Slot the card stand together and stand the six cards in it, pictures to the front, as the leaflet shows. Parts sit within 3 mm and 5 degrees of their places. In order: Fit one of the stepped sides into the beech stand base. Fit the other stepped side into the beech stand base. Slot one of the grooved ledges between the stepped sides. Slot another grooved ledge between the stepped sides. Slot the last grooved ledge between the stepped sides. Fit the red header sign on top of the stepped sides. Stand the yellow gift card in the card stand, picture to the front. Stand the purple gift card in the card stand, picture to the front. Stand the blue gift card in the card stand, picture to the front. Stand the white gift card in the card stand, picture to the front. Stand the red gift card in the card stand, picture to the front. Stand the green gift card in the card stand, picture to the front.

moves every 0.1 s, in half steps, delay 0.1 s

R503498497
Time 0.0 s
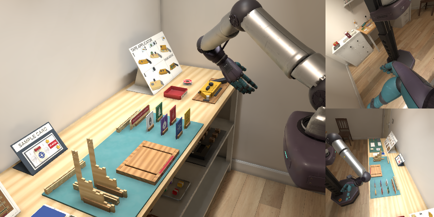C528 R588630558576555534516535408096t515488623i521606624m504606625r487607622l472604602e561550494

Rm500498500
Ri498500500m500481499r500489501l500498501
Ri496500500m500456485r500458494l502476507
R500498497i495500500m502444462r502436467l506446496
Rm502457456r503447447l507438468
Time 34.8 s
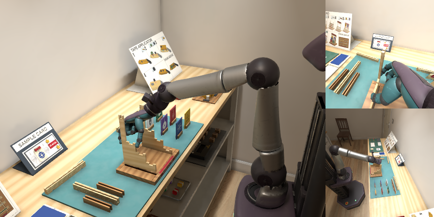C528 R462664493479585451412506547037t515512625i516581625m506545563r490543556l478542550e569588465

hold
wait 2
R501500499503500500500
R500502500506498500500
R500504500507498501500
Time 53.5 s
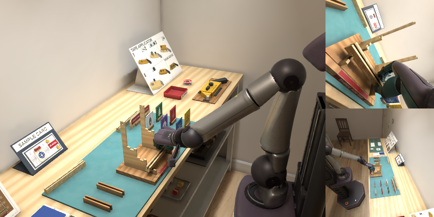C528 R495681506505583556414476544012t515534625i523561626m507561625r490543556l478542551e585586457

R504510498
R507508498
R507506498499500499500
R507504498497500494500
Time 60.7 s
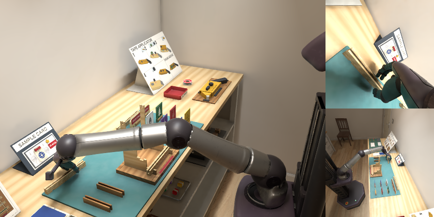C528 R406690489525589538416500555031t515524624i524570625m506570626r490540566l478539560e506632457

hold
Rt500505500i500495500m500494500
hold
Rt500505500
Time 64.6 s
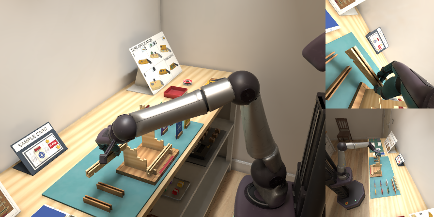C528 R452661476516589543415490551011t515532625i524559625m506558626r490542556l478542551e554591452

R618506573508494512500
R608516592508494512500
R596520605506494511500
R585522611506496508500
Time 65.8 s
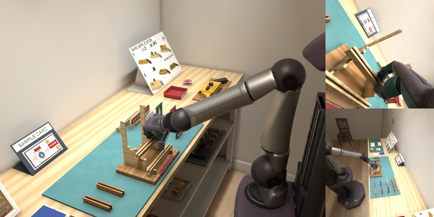C528 R485670509503587549414477545011t515532625i524559625m507558626r490543556l478542551e585586457

hold
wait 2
R500502500
R500506500500498500500
R501510501501496499500
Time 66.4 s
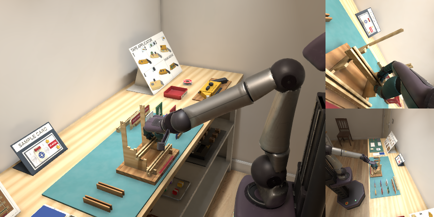C528 R485671509503587549414477545011t515532625i524559625m507558626r490543556l478542551e584586457

R501512501
R501512501
R503512500
R506508500
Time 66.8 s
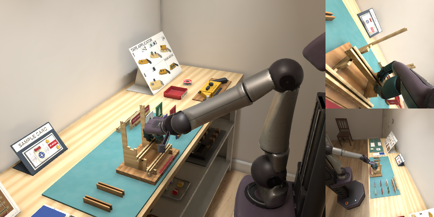C528 R485673509503587550413478543011t515532625i524559625m507558626r490543556l478542551e583586457

R507506498
R507504498497500497500
R506502500495500490500i500496499
R501502501492500485500
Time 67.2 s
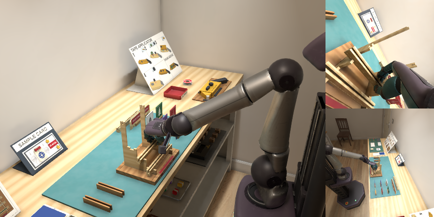C528 R486674509504587550413479544011t515532625i524559625m507558626r490543556l478542551e583586457

R500504503489500479500
R497506503486502476500t499513496m498490495
R496508504488502475500
R494508503488500478500
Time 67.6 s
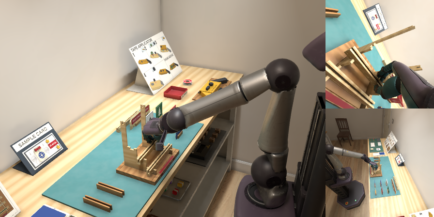C528 R486675509513588545411491545011t515533625i524559625m506559626r490543556l478542551e580586457

R494508503
R496506502
hold
hold
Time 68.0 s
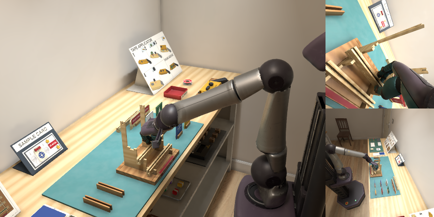C528 R485676509520589541411500545011t514532625i524559625m505558625r490543556l478542551e576587458

hold
Rt502514496
hold
hold
R501500501
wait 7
Rt502511497i499497499m500492497
Rt501504499i500499500m500497499
Rt500499500i500501500m500501500
R501500501t500497500i500503500m500503500
Rt500495500i500505500m500505500
Rt500494500i500507500m500509500r500499502l500499501
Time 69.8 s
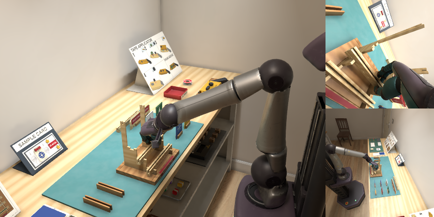C528 R485676509520589541411500545015t514530625i524560625m505559625r490543556l478542551e576587458

Rt501497500m500506500r500498506l501498505
Rt501500500m501504500r500499505l500498504
Rr500499507l501498504
Rl500499504
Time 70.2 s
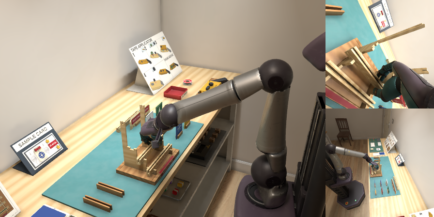C528 R485676509520589541411500545026t515526625i524567625m506567626r490541560l478540554e576587458

Rr500499504l501500504
Rr500500502
hold
Rr500500501l500500501
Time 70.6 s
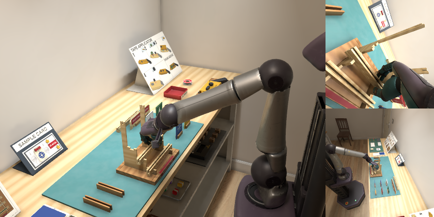C528 R485676509520589541411500545025t515527625i524567625m506567626r490540566l479539559e576587458

hold
R504488498
R510468498
R524442500t500499500
R548420507497500500500
R563418529496500502500i499501500
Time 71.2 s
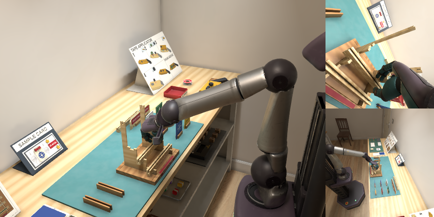C528 R487671509520589541411500545026t515526625i524567625m506567626r490540566l478539560e579586458

R565434565494500503500
R549460603492498503500m500501500
R524484631492498503500
R493502638492498503500
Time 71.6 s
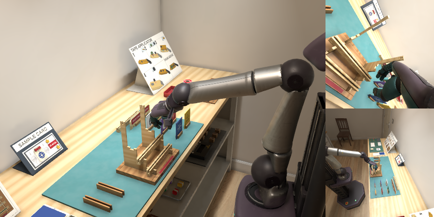C528 R496661519519591538410500544027t515526625i523568625m506568626r490540566l478539560e590587457

R457514632494500503500
R427520618496500504500t500499500i500501500m500501500
R404526601495498506500
R389530588492498506500
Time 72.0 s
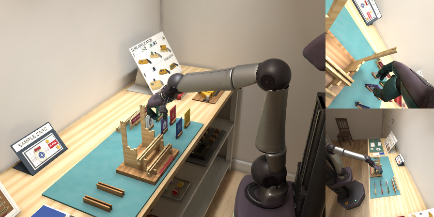C528 R489663539518592534410501544028t515525625i523568625m506569626r490540566l478539560e575587459

R381534578489498506500
R375538570485496508500t500499500i500501500m500501500
R372540565482496511500
R372540559479496514500t500499500
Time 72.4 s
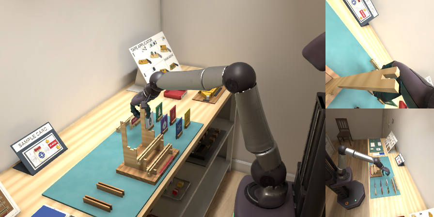C528 R470668552515595528410501543030t515525625i523569625m506569626r490540566l478539560e553592469

R375538553478496512500
R387534546479496511500t500499500i500501500m500501500
R408528538482496511500
R435520527
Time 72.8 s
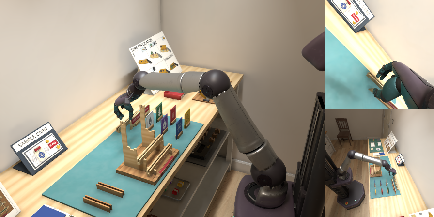C528 R450675560509598517409501541031t515524625i523570625m506570626r490540566l478539560e538603483

R462512514492500506500
R480504506
R493502502499500501500
hold
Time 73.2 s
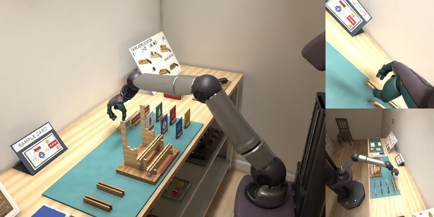C528 R443677563506599513409500541032t514524625i523570625m506571626r490540566l478539560e533610490

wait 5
R503496497
hold
hold
hold
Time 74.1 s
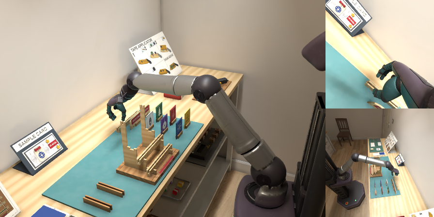C528 R443677563506599513408500540032t514524625i523570625m506571626r490540566l478539560e532610490

R501516501500504500500
R500534506500506500500
R500552508500510500500
R499558510500510500500
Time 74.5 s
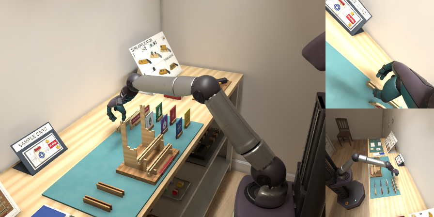C528 R443680563506599513409500542032t514524625i523570625m506571626r490540566l478539560e532611490

R500552506
R500542503
R501530501
R503524500
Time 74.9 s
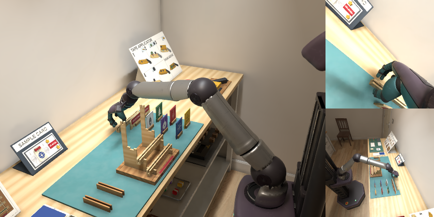C528 R443688564507599512411500545032t514524625i523570625m506571626r490540566l478539560e529613491

R503516500
hold
hold
Rt501507500i500495500m500494500
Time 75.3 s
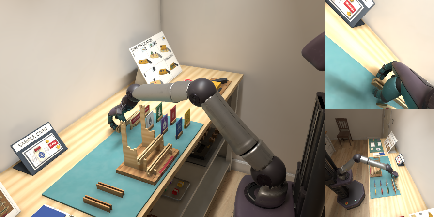C528 R443691564507599512411500545032t514524625i523570625m506571626r490540566l478539560e529614491

hold
Ri500495500m500494500
Rt500505500i500495500m500494500
Rt500505500i500495500m500494500
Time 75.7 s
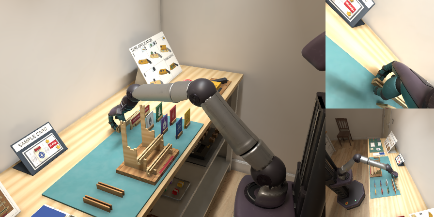C528 R443691564507599512411500545019t516531625i523565626m506564626r490540566l478539560e529614491

Rt499505500i500494500m500494500
Ri500494500m500498500
Rt500503499i500499500m500498499
Rt501508498i500498499m500496498r500500499l500500499
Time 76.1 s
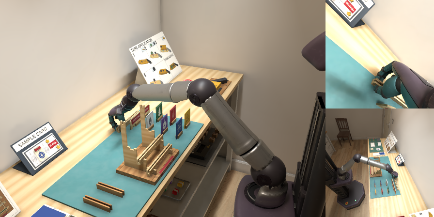C528 R443691564507599513411500545013t515532625i524560626m507561626r490540566l478539560e529614491

Rt501513496i499496498m499493497r500500497l501500497
Rt501515495i499494498m499492497
Ri499494498r500500497
Rt501514495i499493497m500491496r500500497l501500498
Ri499493498l501500498
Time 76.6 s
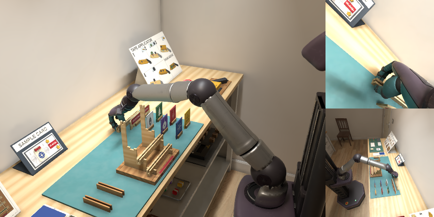C528 R443691564507599512411500545011t515534625i524561626m506561626r490540563l479539557e529614491

Rr500500497l500500498
Rm499492497r500500497l500500498
hold
Rt502515496r500501497l500501498
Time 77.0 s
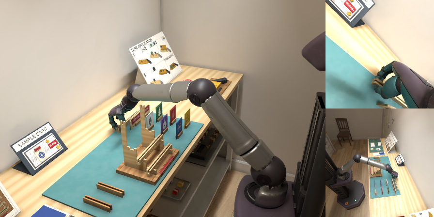C528 R443691564507599513411500545011t515534624i524560626m507560626r490540560l479539554e529614491

hold
hold
R501474499r500501499l500501499
R501448496
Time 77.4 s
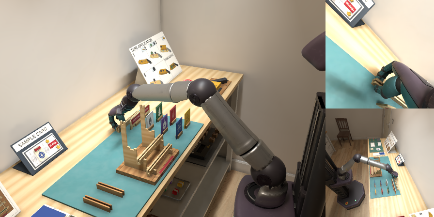C528 R443691564507599513411500545011t515534625i524560626m506560626r490541557l479540552e529614491

R494422480
R483412460r499501499l500501499
R466418428
R455430404500502500500
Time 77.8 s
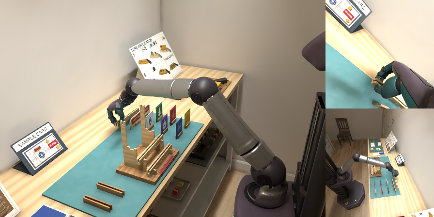C528 R442681562506599512411500545011t515534625i524560626m506560626r490542557l478541552e530612489

R444456383
R441482375
R443516379
R450544392
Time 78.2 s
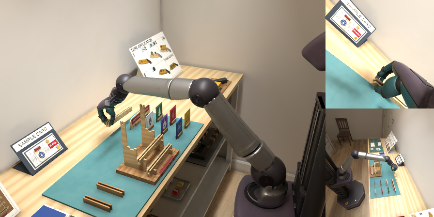C528 R434673546506599512411500546011t515534625i524560626m506560626r490542556l478542551e528609479

R466564425
R481574455
R494568483
R500556494
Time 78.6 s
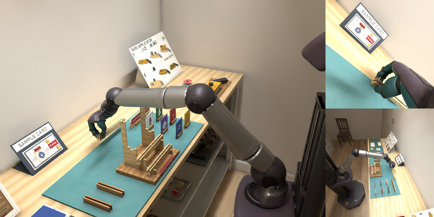C528 R427681531507599512411500546011t515534625i524560626m506560626r490542556l478542551e525610472

R501542499
R501532499t501511496i499495498m500494497r500501500
R501520499t500504499i500498499m500498499
Rt500499500i500501500m500501500r500499500
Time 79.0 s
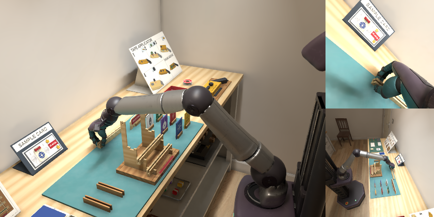C528 R426689531507599512411500546011t515534625i524560626m506560626r490542556l478542551e523612472

R503502500t500497500i500503500m500503500r500499500
Rt500495500i500505500m500505500
Rt500493500i500508500m500508500r500499504l501498504
Rt500495500i500504500m500505500l500499503
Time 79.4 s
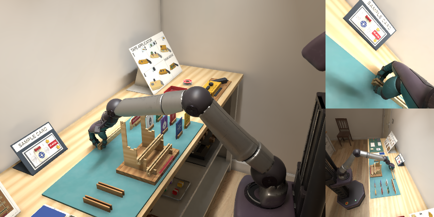C528 R427691530507599512411500546017t515531625i524563625m506563626r490542556l478542551e522612472

Rm500502499r500499508l501498506
Rt500500499
Ri500499500l500500503
Rr500500502l500500502
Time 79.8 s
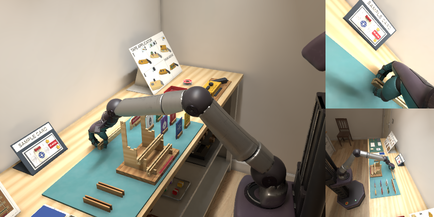C528 R427691530507599512411500546026t515526625i524567625m506567625r490540563l479540557e522612472

hold
Rr500500501
Rr500500501l501500501
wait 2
R504478504503500500500t500499500i500502500m500501500l500499501
R506460511508500497500t500498500m500502500
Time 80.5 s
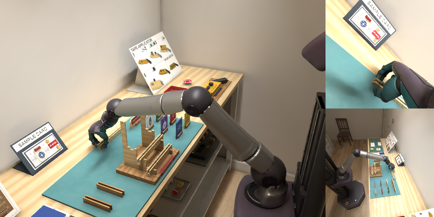C528 R427691531507599512411500546025t515526624i524567625m506567625r490540566l479540559e522612472

R515452528519500491500i500502500
R524458541528500485500t500498500i500502500m500502500
R532466557537500480500e485510467
R535470562542500479500m500501500
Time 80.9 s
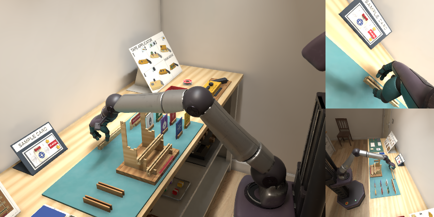C528 R429684535512597522411500546030t515524624i524569626m506570625r490540566l479539560e523612470

R535470565544500478500t500499500
R534472561542500479500
R529478551535500483500
R523484540526500486500
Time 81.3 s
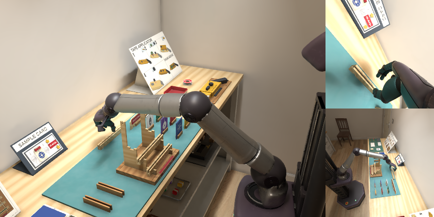C528 R435679546523587544411500546031t515524624i524570626m506570625r490540566l479539560e520613464

R517490526518500492500
R511492515
hold
hold
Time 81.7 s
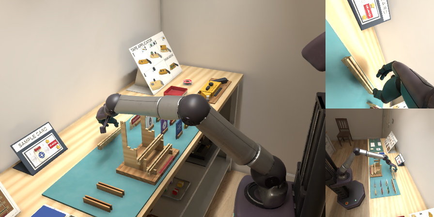C528 R437678551526581552411499546032t515523624i524570626m506570625r490540566l479539560e519615462

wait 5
R503500503
hold
hold
R506522505501502499500
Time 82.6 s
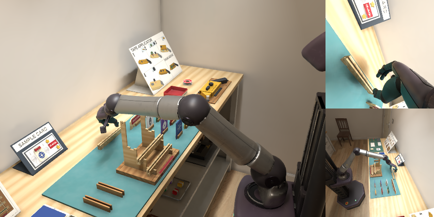C528 R437678551527581552411499546032t515523624i524570626m506570625r490540566l479539560e519615462

R509546511501504499500
R512562514
R510562512
R509550508500502500500
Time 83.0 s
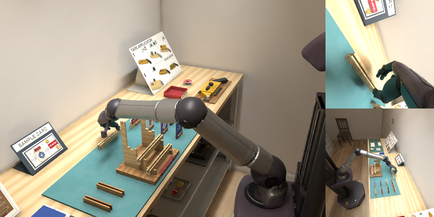C528 R438684552528581552412500548032t515523624i524570626m506570625r490540566l479539560e517617462

R506540505
R504524504
hold
hold
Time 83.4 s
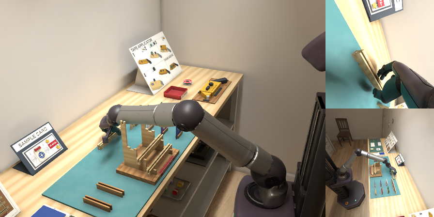C528 R439691553528581552412500548032t515523624i524570626m506570625r490540566l479539560e515619462

Rt500504500i500495500m500495500
hold
Ri500494500
Rt500503500i500494500m500495500
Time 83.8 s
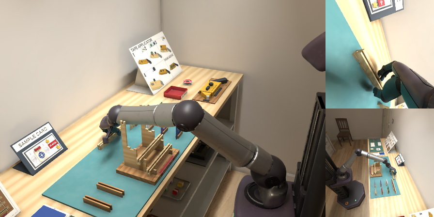C528 R439691553528581552412500548024t515527624i524566626m506566625r490540566l479539560e515620462

Rt500503500i500494500m500495500
Rt500503500i500494500m500495500
Rt500503500i500494499m500495500
Rt500503500i500494499m500495500
